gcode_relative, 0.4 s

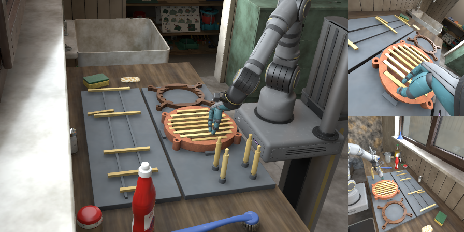R 358 133 94, 24 24 -94, 4 -97 -24, 5, tips 13 26 105, 13 53 106, 5 35 58. Base. Camera 793 1138 779, -25 -82 -51, -97 25 6

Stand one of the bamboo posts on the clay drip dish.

G91 G1 X2.3 Y15.9 Z5.3 A-1.6 B1.6 C0.5 S4.3
M100 (middle) 0.3 -0.5 1.6
